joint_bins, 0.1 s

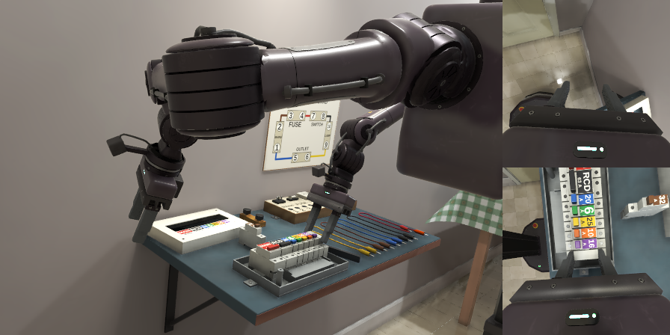R joints 91 41 -125 112 -36 -2 -115, 390 -68 69, 0 40 -92, 100 0 0, 43. L joints 26 78 -33 113 -76 -27 4, 446 405 156, 30 14 -94, 90 -36 23, 63. Torso joints 792. Base. Camera -228 791 458, 70 -68 -22, -67 -73 12

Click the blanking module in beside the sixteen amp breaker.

129 129 129 130 127 128 129 133 127 129 128 129 129 128 129 146 128 128 128 128
